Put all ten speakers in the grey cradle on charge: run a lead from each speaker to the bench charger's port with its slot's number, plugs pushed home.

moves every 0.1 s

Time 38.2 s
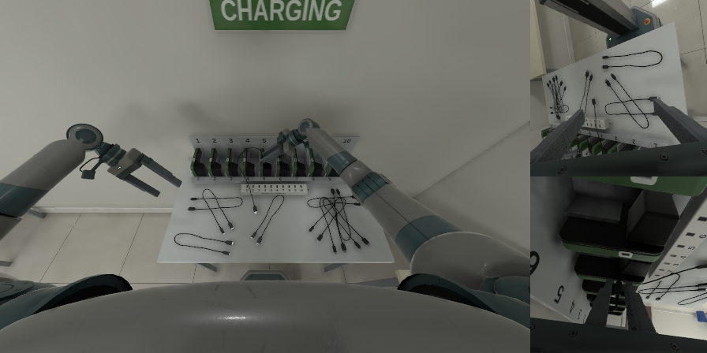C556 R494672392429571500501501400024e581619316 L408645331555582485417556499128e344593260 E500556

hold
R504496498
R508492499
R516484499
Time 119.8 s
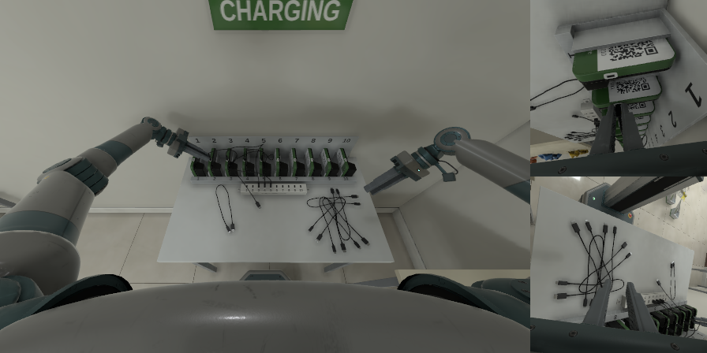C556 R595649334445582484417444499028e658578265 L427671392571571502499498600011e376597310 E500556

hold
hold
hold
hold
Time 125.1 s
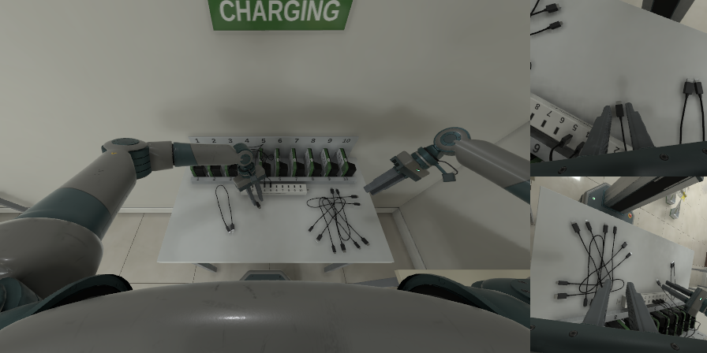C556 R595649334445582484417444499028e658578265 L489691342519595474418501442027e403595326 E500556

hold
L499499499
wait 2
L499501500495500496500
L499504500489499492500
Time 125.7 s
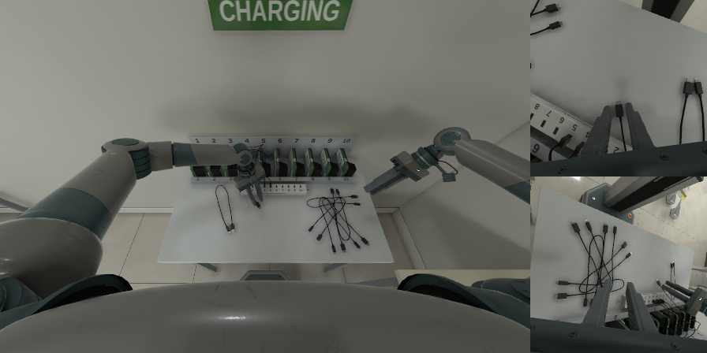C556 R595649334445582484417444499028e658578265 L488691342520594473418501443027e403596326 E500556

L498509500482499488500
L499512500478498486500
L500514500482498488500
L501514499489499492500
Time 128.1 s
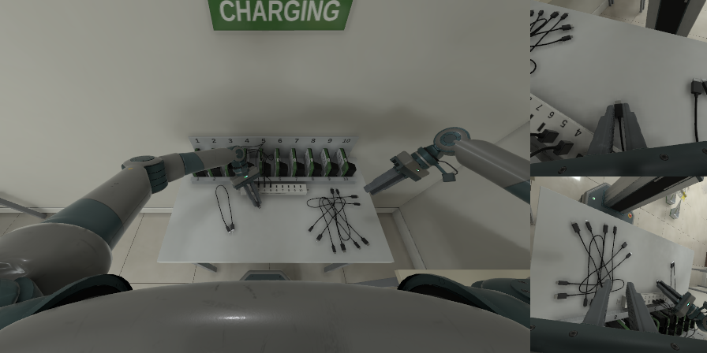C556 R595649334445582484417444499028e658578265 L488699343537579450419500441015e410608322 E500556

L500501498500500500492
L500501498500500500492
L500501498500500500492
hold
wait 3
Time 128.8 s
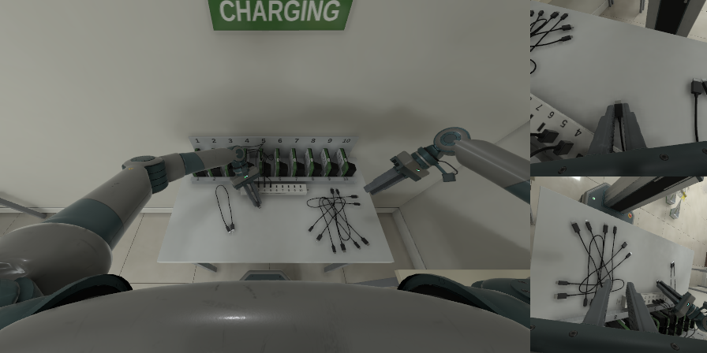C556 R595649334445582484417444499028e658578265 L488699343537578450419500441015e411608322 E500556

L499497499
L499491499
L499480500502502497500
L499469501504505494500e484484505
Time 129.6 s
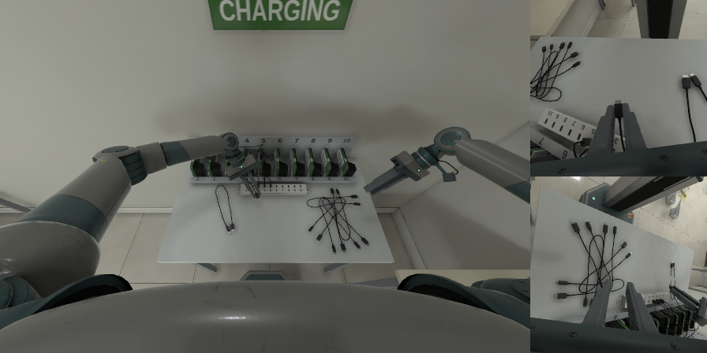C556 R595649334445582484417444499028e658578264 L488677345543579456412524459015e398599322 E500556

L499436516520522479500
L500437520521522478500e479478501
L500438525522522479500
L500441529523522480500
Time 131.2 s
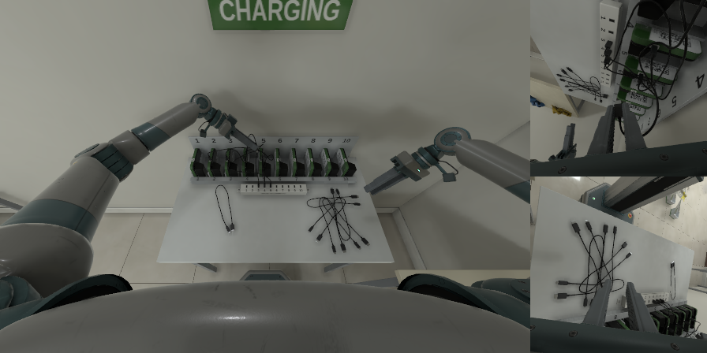C556 R595649334445582484417444499028e658578264 L486647384573567492479534592015e390595320 E500556

L487553464530516491500
L488552461527514493500
L489552462520511495500
L490552466514507496500
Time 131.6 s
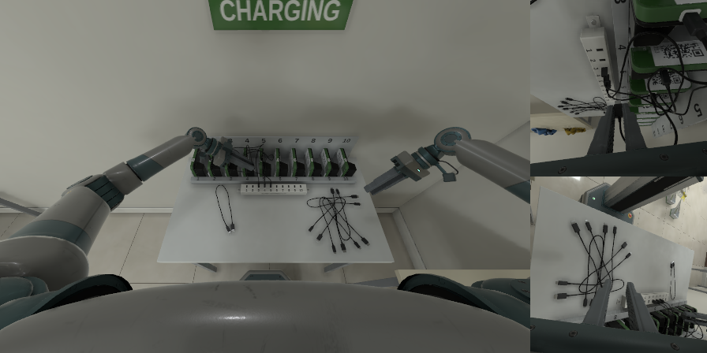C556 R595649334445582484417444499028e658578265 L483665371578563499496505600015e381609305 E500556

L491551473508504498500e496524474
L493548480
L496540488
L498532493
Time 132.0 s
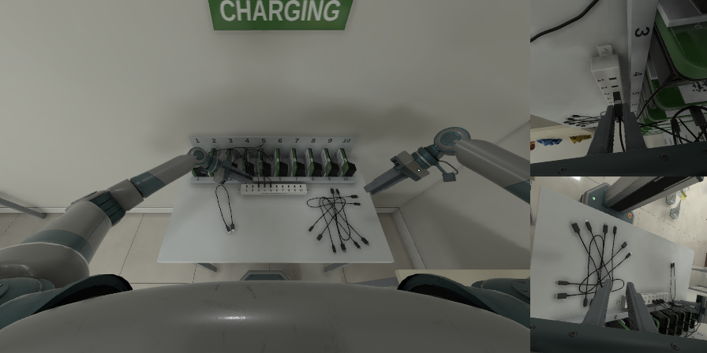C556 R595649334445582484417444499028e658578265 L481680365579562500499501600015e381617297 E500556

L499521497
L499513498
L499505499
hold
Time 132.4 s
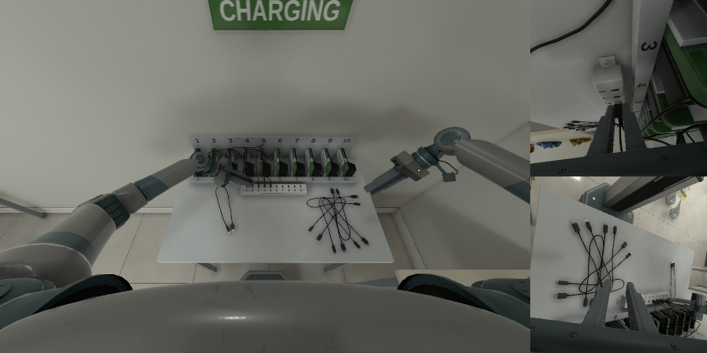C556 R595649334445582484417444499028e658578265 L481686365578562501499501600015e383620296 E500556

hold
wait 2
L500501499501500500500
L501503498
L501505498
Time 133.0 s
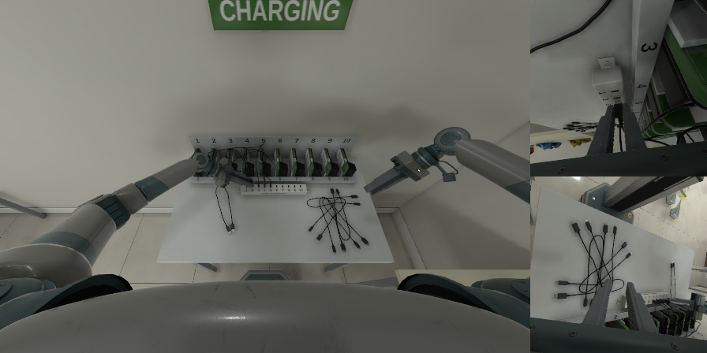C556 R595649334445582484417444499028e658578265 L481687365578562501499500600015e383620295 E500556

L500506498
L499506499
L499506499
L499508499501500500500
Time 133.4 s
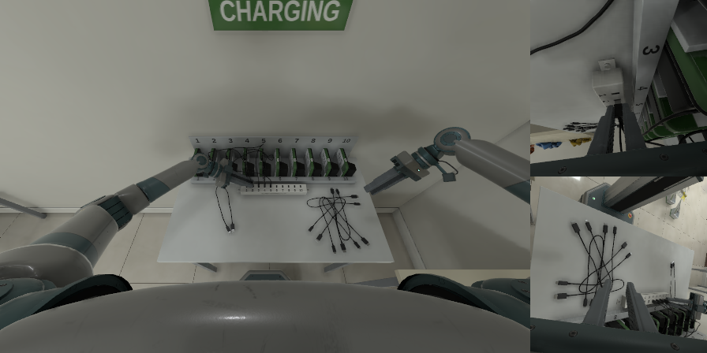C556 R595649334445582484417444499028e658578265 L481688365579561501499500600015e384621296 E500556

L499510499
L499513499
L499514499
L499500500500500501500
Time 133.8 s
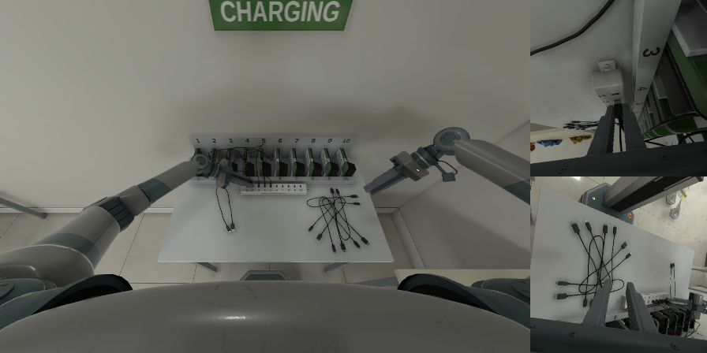C556 R595649335445582484417444499028e658578266 L481688366581559501499499600015e385622296 E500556

L499500499500500502500
hold
hold
hold
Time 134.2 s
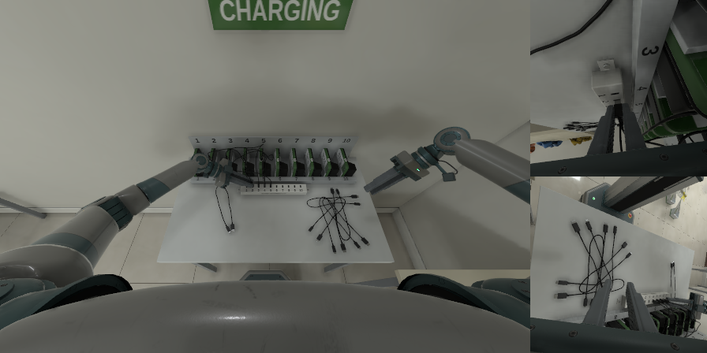C556 R595649334445582484417444499028e658578265 L481688365580561501499500600015e385621295 E500556

hold
L499500498500500501500
L499499498501499502500
L499497498502499503500
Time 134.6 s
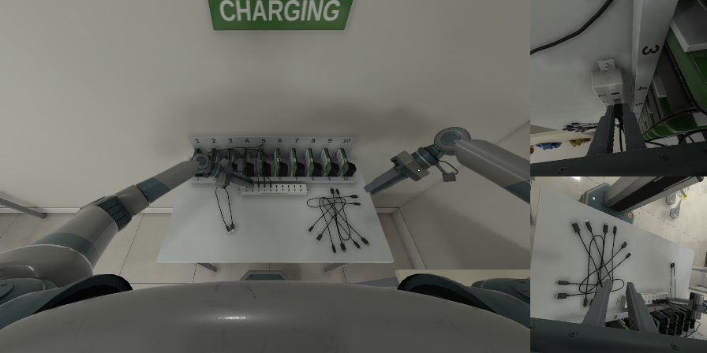C556 R595649334445582484417444499028e658578265 L481688365579562502498499600015e384621295 E500556

L498497498
L497497498
L497498498
hold
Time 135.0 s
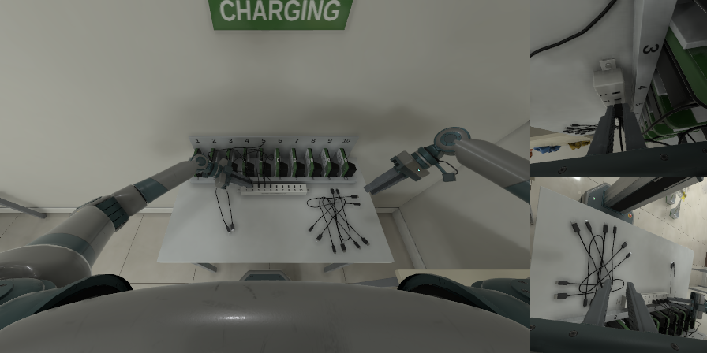C556 R595649334445582484417444499028e658578265 L480688364578563503498498600015e383620294 E500556

L499501499
L499504499
L499506499
L500507499
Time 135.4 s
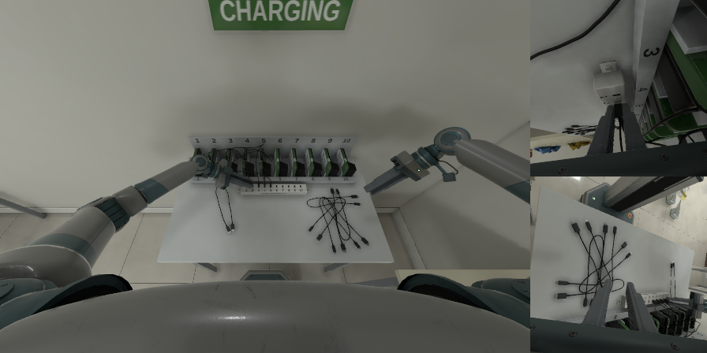C556 R595649334445582484417444499028e658578265 L480689365578563503498497600015e383621294 E500556

L500507499
L500509498
L500511498
L499500500500500500500
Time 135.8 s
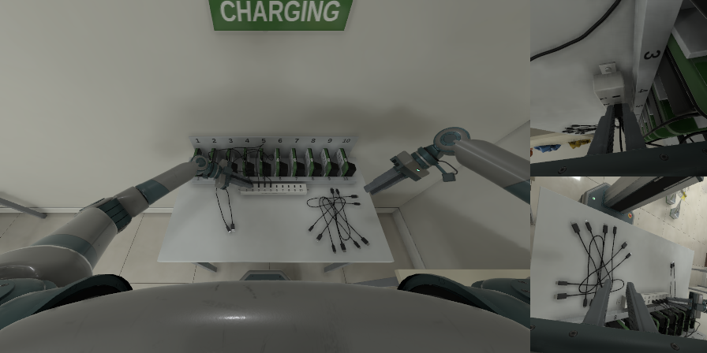C556 R595649335445582484417444499028e658578266 L480689365579562503498497600015e384622294 E500556

L499499499499500501500
hold
L500498499500500501500
hold
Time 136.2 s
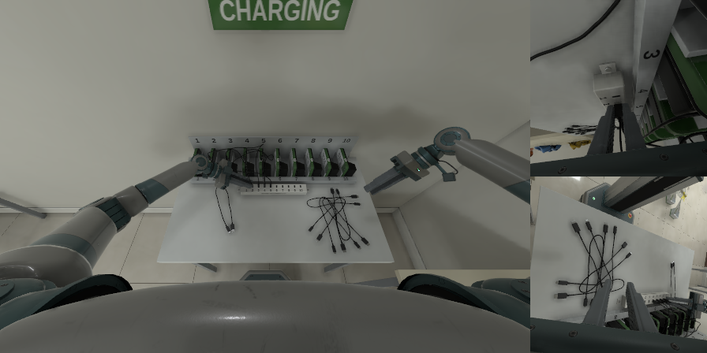C556 R595649334445582484417444499028e658578265 L480689364578563502498498600015e384621294 E500556

hold
hold
L500500498
L500501498500500499500
L500502498
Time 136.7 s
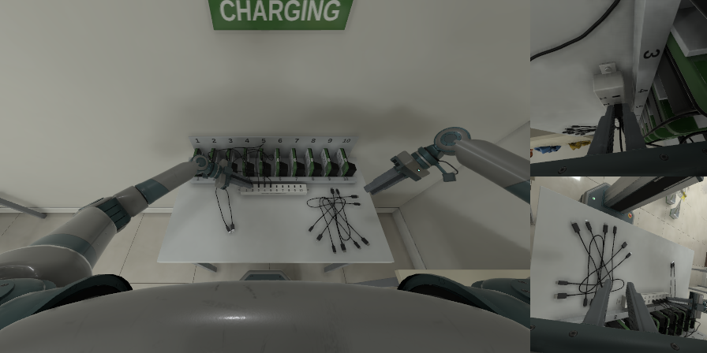C556 R595649334445582484417444499028e658578265 L480689364578562503498498600015e384621294 E500556

L500504498
L501506498
L501508498
L500509498
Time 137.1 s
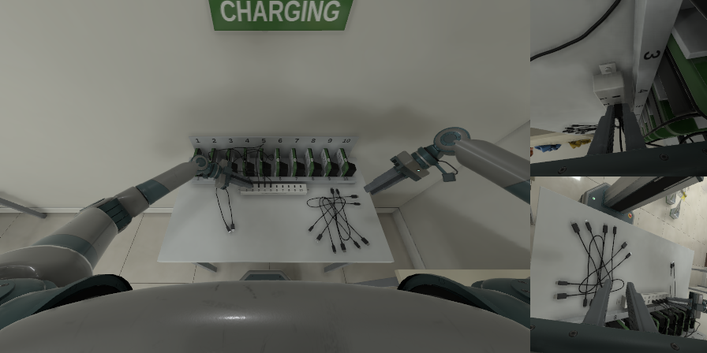C556 R595649334445582484417444499028e658578265 L480689365579561503498497600015e384622294 E500556

L500511498
hold
hold
L500500499500500501500
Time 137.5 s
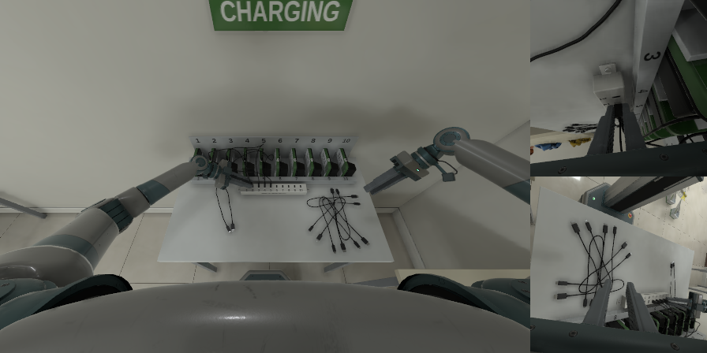C556 R595649335445582484417444499028e658578266 L480689366580560503499497600015e385623295 E500556

hold
hold
hold
hold
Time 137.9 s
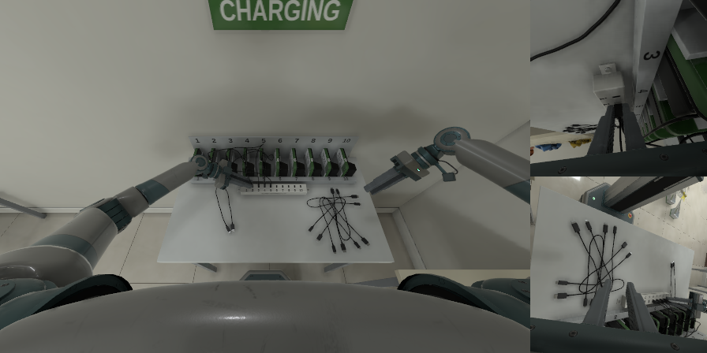C556 R595649334445582484417444499028e658578265 L480689365579561502499498600015e384622294 E500556

hold
L502501498500500501500
L504502498
L505503498
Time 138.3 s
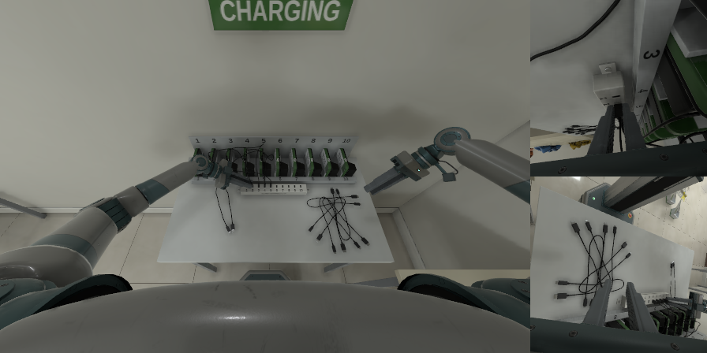C556 R595649334445582484417444499028e659578265 L480689365578562503499498600015e384622294 E500556

L506505498
L506507498
L506509498
L505510498
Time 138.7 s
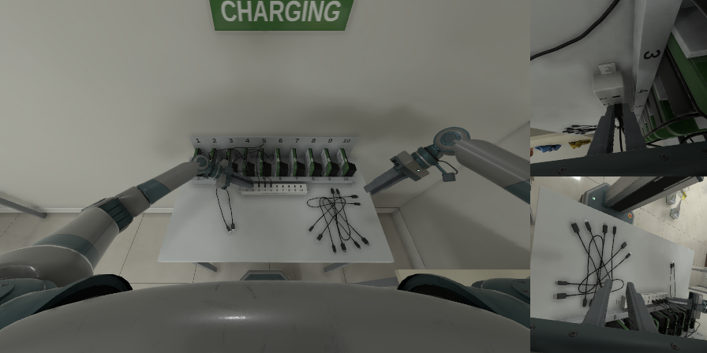C556 R595649334445582484417444499028e659578266 L481689365579562503499498600015e385622295 E500556

L505511498
L504511498
hold
hold
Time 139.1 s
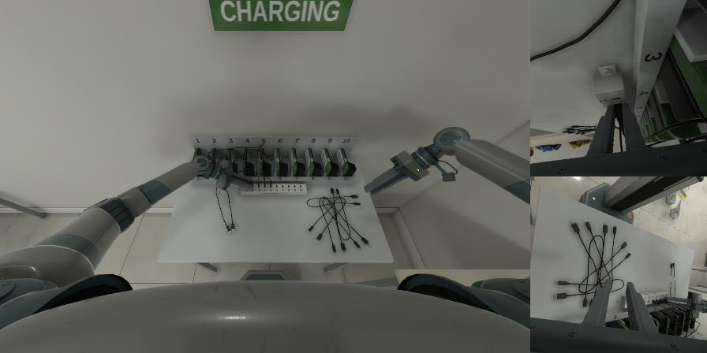C556 R595649335445582484417444499028e658578266 L481690365579561502499498600015e386623295 E500556

L502505498
L501501498500500501513
hold
L501500498
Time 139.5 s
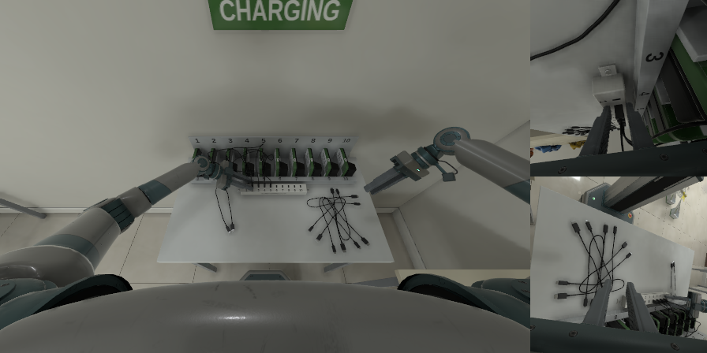C556 R595649334445582484417444499028e658578265 L481691364578562502499498600028e385623294 E500556

hold
L497498498
L494496498
L490493499
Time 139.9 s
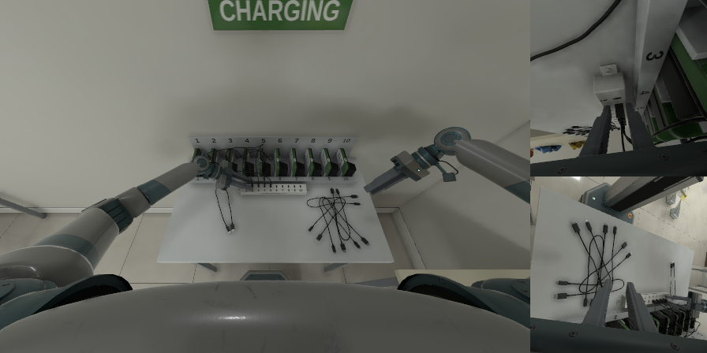C556 R595649334445582484417444499028e658578265 L481690364578562502499498600028e385623294 E500556

L482486499
L474479499499500500500
L466472497496499501500
L462469495492497502500
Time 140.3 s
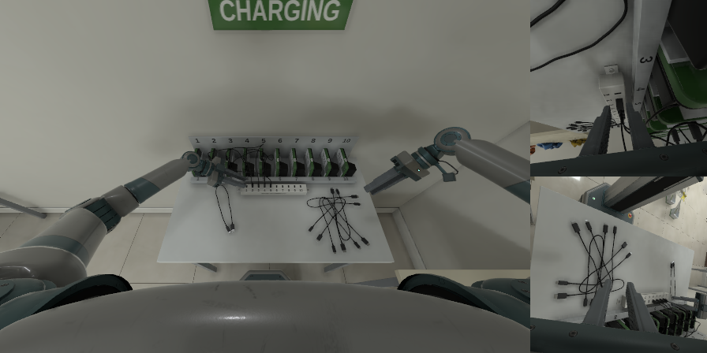C556 R595649334445582484417444499028e658578265 L471683364578563501498501600028e378619292 E500556

L466471490485495504500e476474503
L473476485479492506500e481474507
L482484479473490509500e488477511
L488490475470488511500e494481512
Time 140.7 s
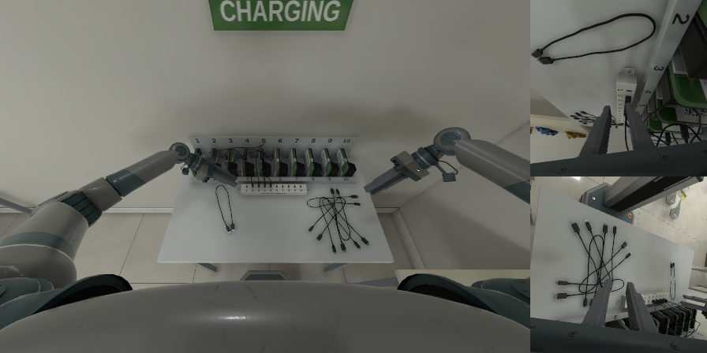C556 R595649334445582484417444499028e658578265 L463676359573568492487525596028e371610293 E500556

L492495471468487513500e498484513
L494498469468487514500
L496500468469486516500
L497500469470486517500
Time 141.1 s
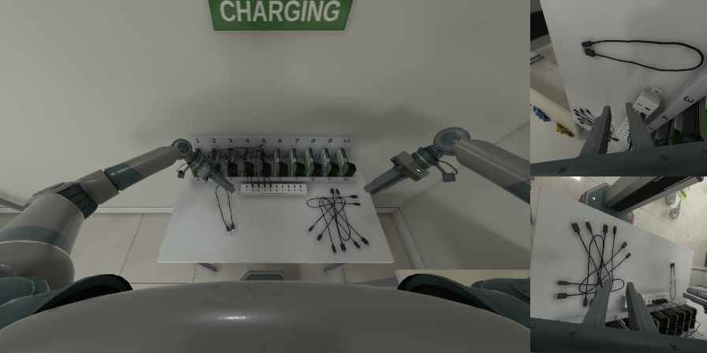C556 R595649334445582484417444499028e658578265 L461675348564574477465555576028e369605296 E500556

L497502469471485519500
L498502469472485519500
L498504469473484521500
L498505469474484522500
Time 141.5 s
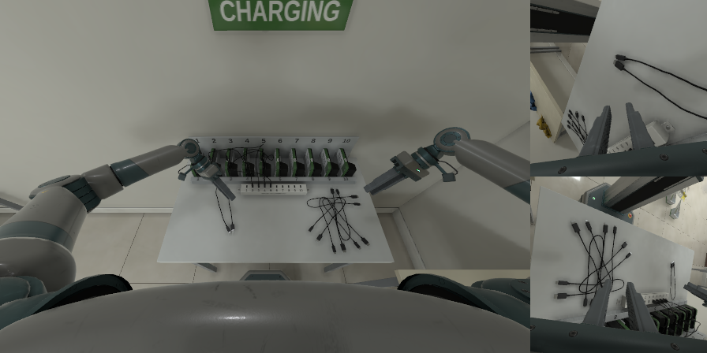C556 R595649334445582484417444499028e658578265 L461676338552577462439564546028e371603300 E500556

L499506469475484523500
L499506469476484524500e515497517
L500508469477484526500
L499509471479484527500
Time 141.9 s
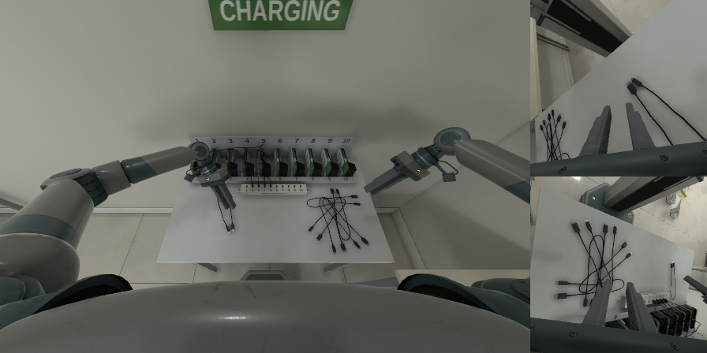C556 R595649334445582484417444499028e658578265 L461678329540577450418555518028e375602305 E500556

L500511471480484528500
L499512473481485528500
L499515475483486528500
L499518479486487527500
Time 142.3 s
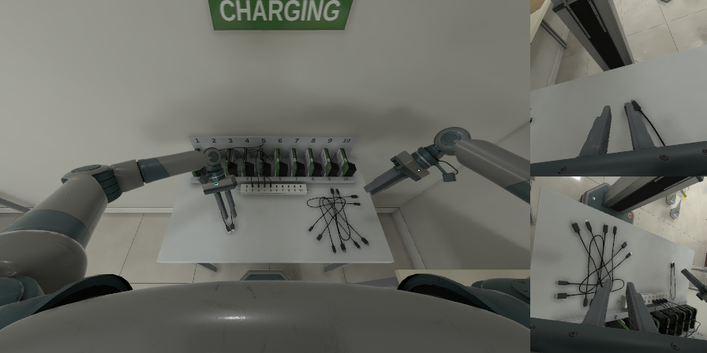C556 R595649334445582484417444499028e658578265 L461684319524574437403521489028e382604310 E500556

L500520484489489523500
L500520488492491518500
L499516493495495511500
L499512496
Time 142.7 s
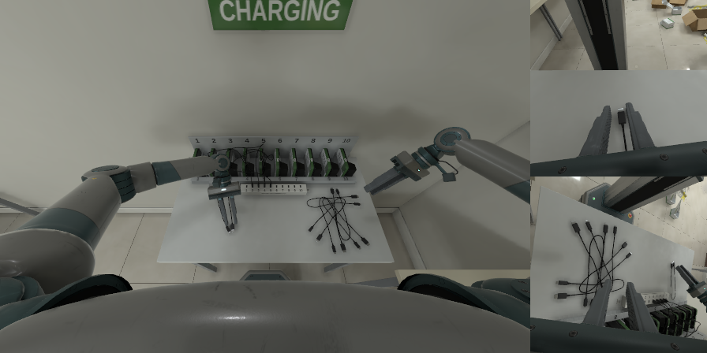C556 R595649334445582484417444499028e658578265 L461690315515571431402500478028e390607312 E500556

hold
L499503499
hold
hold
L499499499500499500500
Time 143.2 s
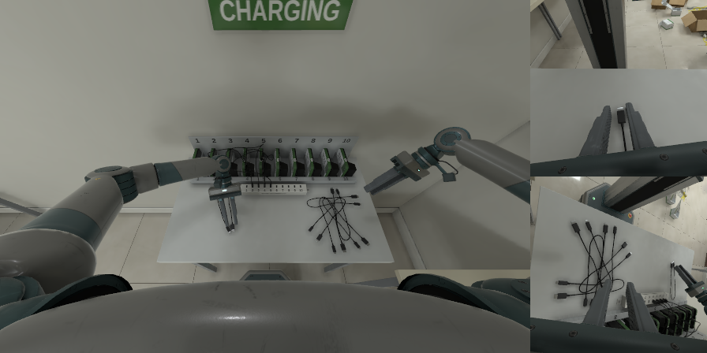C556 R595649334445582484417444499028e658578265 L461692315515571431402499478028e391608312 E500556

hold
hold
hold
L498504499500500500497
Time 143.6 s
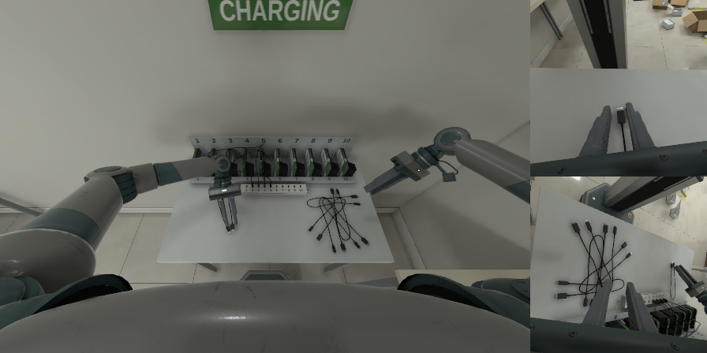C556 R595649334445582484417444499028e658578265 L461691315515571431403499478028e391608312 E500556

L498509500500500500496
L498515500500499499497
L498517500
L498514499
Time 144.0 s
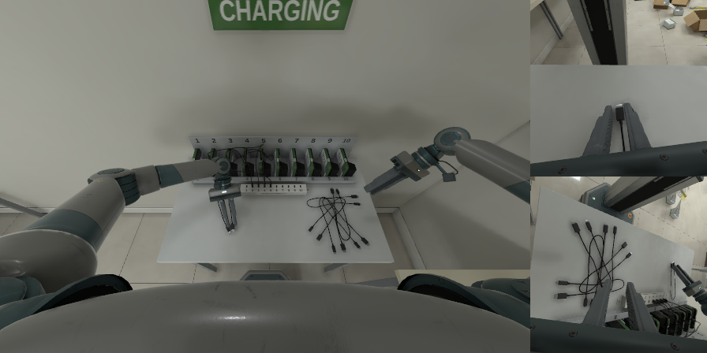C556 R595649334445582484417444499028e658578265 L461696315516571431403500477022e392610311 E500556

L499509499500500500500
hold
hold
L499502499501500500497
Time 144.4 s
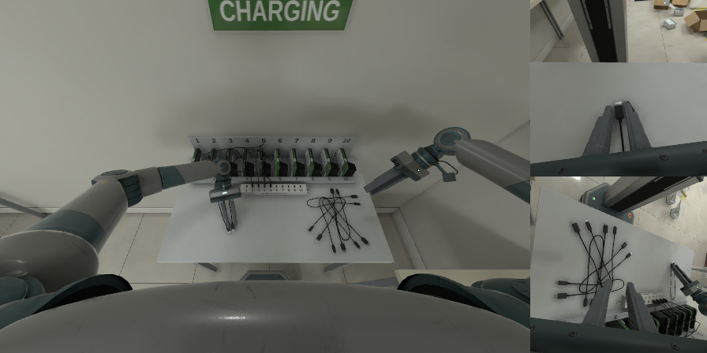C556 R595649334445582484417444499028e658578265 L461698315516570431403499477022e393611312 E500556

hold
L499502499501500499497
hold
L499502498500500499497
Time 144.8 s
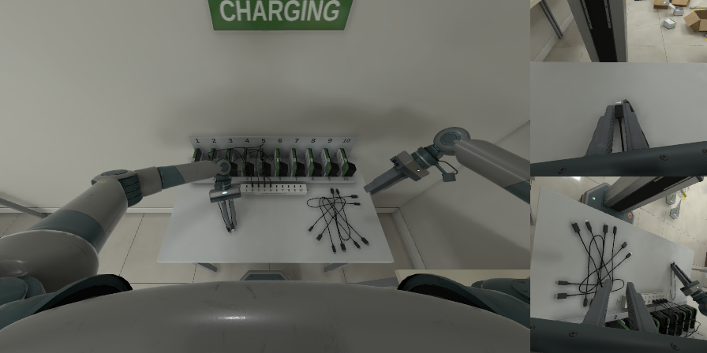C556 R595649334445582484417444499028e658578265 L461698315516571431403500477017e393611311 E500556

hold
hold
L500503498501500500500
L500505498
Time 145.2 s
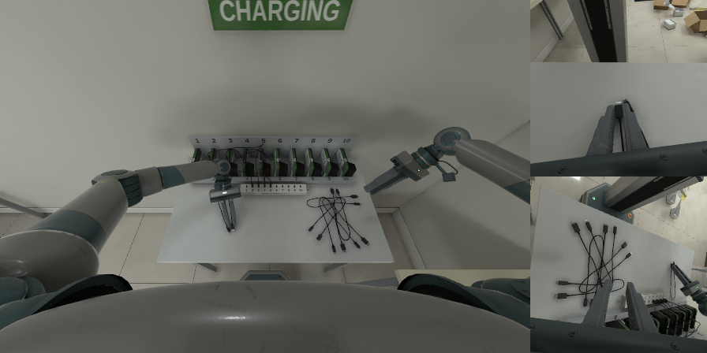C556 R595649334445582484417444499028e658578265 L461698316516570431403499477016e393611312 E500556

L500506498
L500507498
hold
hold
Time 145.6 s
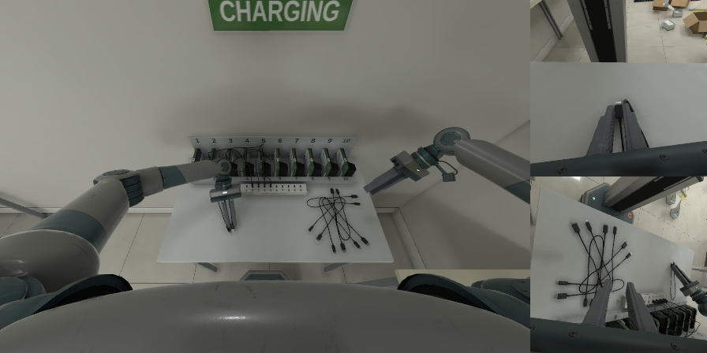C556 R595649334445582484417444499028e658578265 L461698316516570430403499477016e394611312 E500556

L499507498501500499492
L499507498502500499492
L499507498502500499493
hold
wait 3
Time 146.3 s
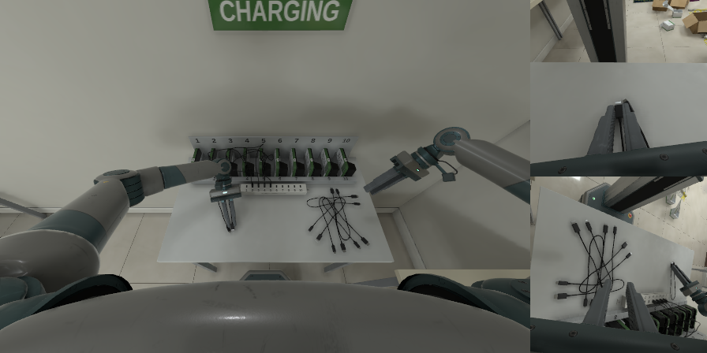C556 R595649334445582484417444499028e658578265 L460698316515570430403499477015e394611312 E500556

L499500498501500499500e499497502
L499492499
L500484500502502497500
L500475502503504493500
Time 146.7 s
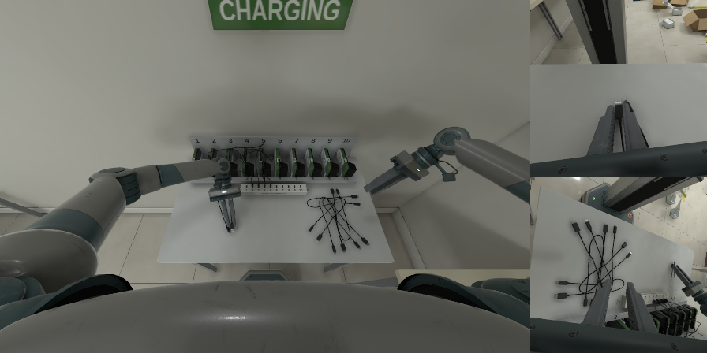C556 R595649334445582484417444499028e658578265 L461696315516571431402500478015e392609312 E500556

L502471505507507486500
L502470509510510480500
L504472514514514475500
L506475519516516473500
